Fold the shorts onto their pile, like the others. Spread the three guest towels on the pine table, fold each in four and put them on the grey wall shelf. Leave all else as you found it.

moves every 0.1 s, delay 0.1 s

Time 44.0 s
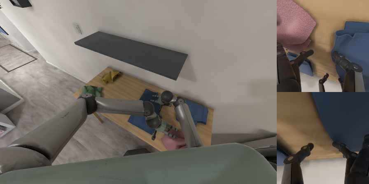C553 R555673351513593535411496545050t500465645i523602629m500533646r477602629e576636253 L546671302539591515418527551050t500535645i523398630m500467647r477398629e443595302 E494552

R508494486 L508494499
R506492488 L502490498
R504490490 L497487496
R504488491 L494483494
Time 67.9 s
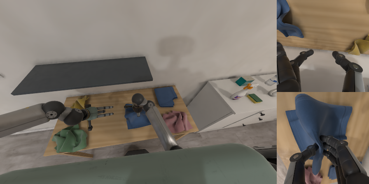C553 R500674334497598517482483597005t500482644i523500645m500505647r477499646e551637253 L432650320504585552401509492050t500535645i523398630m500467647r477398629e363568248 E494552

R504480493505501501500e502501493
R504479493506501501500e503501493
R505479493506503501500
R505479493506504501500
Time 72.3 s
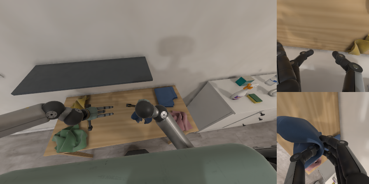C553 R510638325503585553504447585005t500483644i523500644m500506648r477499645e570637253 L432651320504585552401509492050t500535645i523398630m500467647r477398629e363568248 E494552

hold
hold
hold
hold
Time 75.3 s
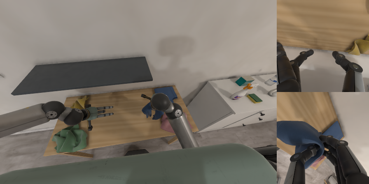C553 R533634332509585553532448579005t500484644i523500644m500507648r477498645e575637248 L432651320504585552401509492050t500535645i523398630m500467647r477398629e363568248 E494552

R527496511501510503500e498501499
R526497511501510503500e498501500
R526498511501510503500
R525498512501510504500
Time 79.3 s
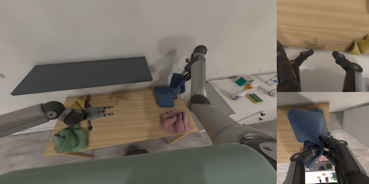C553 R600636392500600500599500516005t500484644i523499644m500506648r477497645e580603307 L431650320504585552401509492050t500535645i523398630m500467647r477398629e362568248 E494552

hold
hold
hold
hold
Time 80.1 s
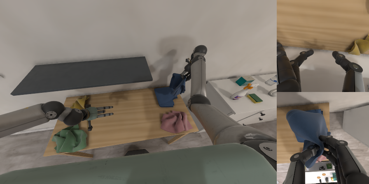C553 R600636392500600500599500516005t500484644i523499644m500506648r477497645e580603307 L431650320504585552401509492050t500535645i523398630m500467647r477398629e362568248 E494552

hold
hold
hold
hold
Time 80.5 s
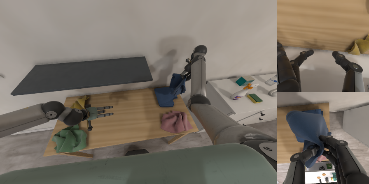C553 R600636392500600500599500516005t500484644i523499644m500506648r477497645e580603307 L431650320504585552401509492050t500535645i523398630m500467647r477398629e362568248 E494552

hold
hold
hold
hold
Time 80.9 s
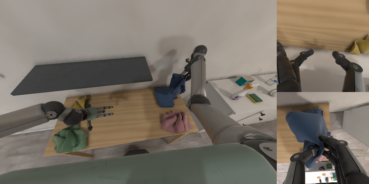C553 R600636392500600500599500516005t500484644i523499644m500506648r477497645e580603307 L431650320504585552401509492050t500535645i523398630m500467647r477398629e362568248 E494552

hold
hold
hold
hold
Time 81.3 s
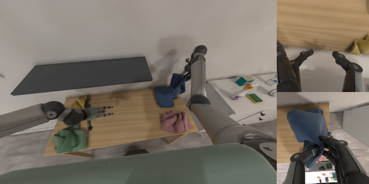C553 R600636392500600500599500516005t500484644i523499644m500506648r477497645e580603307 L431650320504585552401509492050t500535645i523398630m500467647r477398629e362568248 E494552

hold
hold
hold
R500499498500503501500
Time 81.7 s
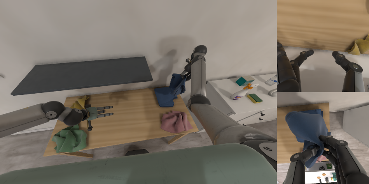C553 R600636392500600500599500516005t500484644i523499644m500506648r477497645e580603307 L431650320504585552401509492050t500535645i523398630m500467647r477398629e362568248 E494552

R501499498501505501500
R501499497502507502500
R501498496502510503500
R500499496502512503500
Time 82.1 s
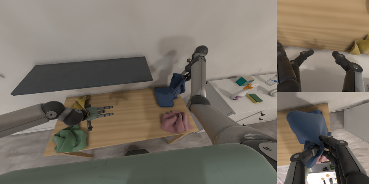C553 R600636392499600502600501510005t500484643i523499644m500506648r477497645e580604307 L431650320504585552401509492050t500535645i523398630m500467647r477398629e362568248 E494552

R500499496502514503500
R501499495502514504500
R501498495503514504500
R501499495503515504500
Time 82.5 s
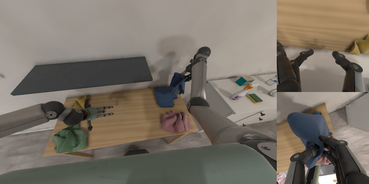C553 R601636391494600505599506490005t500484643i523498644m500506648r477497645e580606305 L431650320504585552401509492050t500535645i523398630m500467647r477398629e362568248 E494552

R501499494503515503500
R501498494503514503500
R501499495503514504500
R501499495502514504500
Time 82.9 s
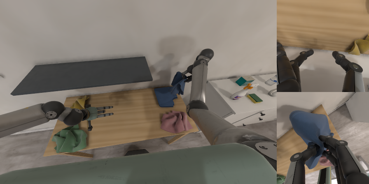C553 R601636389490599512593513466005t500484643i523498644m500506648r477497645e579609302 L431650320504585552401509492050t500535645i523398630m500467647r477398629e362568248 E494552

R501499494502514504500
R501499494505512505500
R500499494507510507500
R500499493508509508500e482510493
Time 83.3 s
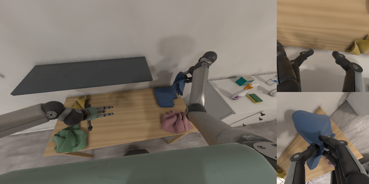C553 R601636387487597519585521451005t500484643i523498644m500507648r477497645e578613299 L431650320504585552401509492050t500535645i523398630m500467647r477398629e362568248 E494552

R500499492509508508500e479510494
R500499492510507509500e480508495
R500500493510507509500
R499500493509508509500
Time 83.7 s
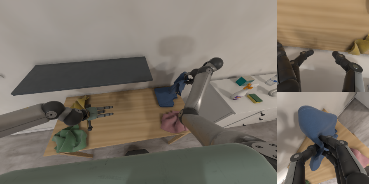C553 R601636385477590536573541445005t500484643i523498644m500506648r477497645e570617296 L431650320504585552401509492050t500535645i523398630m500467647r477398629e362568248 E494552

R499500492509508509500
R499500492509508508500
R498501492509508508500
R497501491510507509500
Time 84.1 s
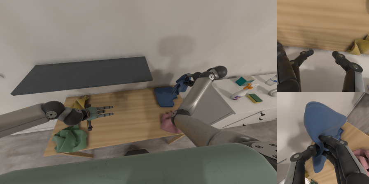C553 R600637382470581551559557443005t500484643i523498644m500506648r477497645e559619295 L431650320504585552401509492050t500535645i523398630m500467647r477398629e362568248 E494552

R498500491510507509500
R498501491509508509500
R498501492508508508500
R497501492508507507500
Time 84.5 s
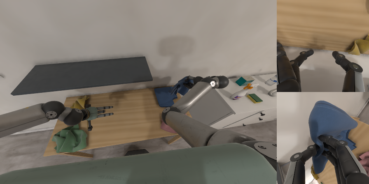C553 R599637379467568565544572446004t500484643i523498644m500506648r477497645e546615296 L432650320504585552401509492050t500535645i523398630m500467647r477398629e362568248 E494552

R498501492507506506500
R499500494505504505500
R499500496504503504500
hold
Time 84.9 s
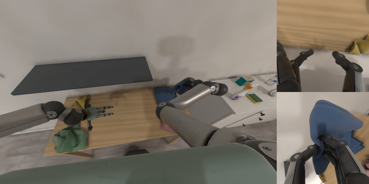C553 R598638377467559574533580451004t500484643i523498644m500506648r477497645e538609300 L432650320504585552401509492050t500535645i523398630m500467647r477398629e363568248 E494552

hold
hold
hold
hold
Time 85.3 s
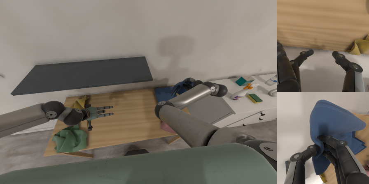C553 R598638376467558575532581451004t500484643i523498644m500506648r477497645e537608301 L432650320504585552401509492050t500535645i523398630m500467647r477398629e362568248 E494552

hold
R501499499
hold
hold
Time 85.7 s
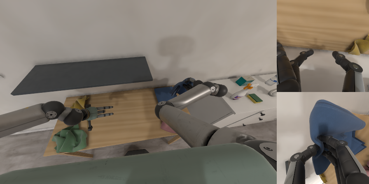C553 R598638376467558574532581451004t500484643i523498644m500506648r477497645e537608301 L432650320504585552401509492050t500535645i523398630m500467647r477398629e362568248 E494552

hold
hold
hold
R501499498
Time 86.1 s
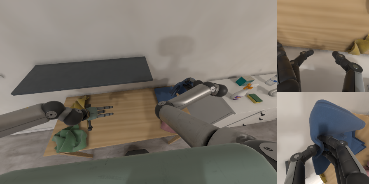C553 R598638376467558574532581451004t500484643i523498644m500506648r477497645e537608301 L432650320504585552401509492050t500535645i523398630m500467647r477398629e362568248 E494552

hold
hold
R501499499
hold
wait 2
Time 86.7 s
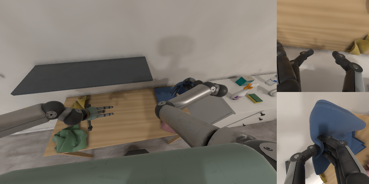C553 R598638376467558574532581451004t500484643i523498644m500506648r477497645e537608301 L432650320504585552401509492050t500535645i523398630m500467647r477398629e362568248 E494552

hold
hold
hold
hold
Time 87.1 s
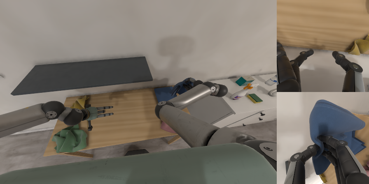C553 R598638376467558574532581451004t500484643i523498644m500506648r477497645e537608301 L432650320504585552401509492050t500535645i523398630m500467647r477398629e362568248 E494552

hold
hold
hold
hold
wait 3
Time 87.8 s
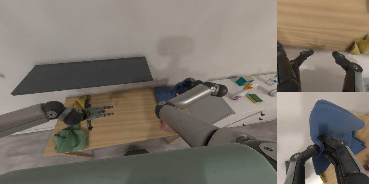C553 R598638376467558574532581451004t500484643i523498644m500506648r477497645e537608301 L432650320504585552401509492050t500535645i523398630m500467647r477398629e362568248 E494552

hold
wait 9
R501499500500498500500
R501499501499496499500
R502499502498495498500
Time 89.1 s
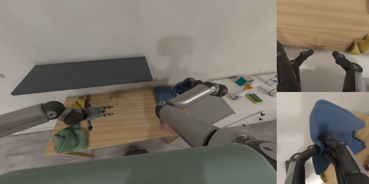C553 R598638376466558574532581451004t500484643i523498644m500506648r477497644e538608301 L432650320504585552401509492050t500535645i523398630m500467647r477398629e362568248 E494552

R503498503497493497500
R503498504497491496500
R504498504497489495500
R503499504496489495500
